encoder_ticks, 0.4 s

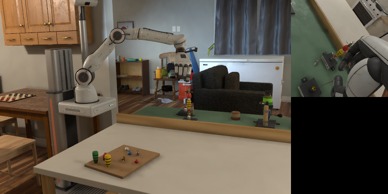R joints -29 36 66 -67 95 64, 712 209 223, -4 -3 -100, 56 -83 0, 5, tips 24 48 155, 25 85 157, 9 62 100, -14 58 90, -31 56 81. Torso joints 522. Base. Camera 1397 -1550 535, -48 85 -21, 88 48 -3
1719,2457,2804,1290,3126,2771,5,24,48,155,25,85,157,9,62,100,-14,58,90,-31,56,81,522,0,0,2048

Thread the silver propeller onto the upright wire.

1753,2431,2835,1344,2986,2619,8,25,45,155,25,88,157,8,62,104,-14,58,93,-31,56,83,522,0,0,2048
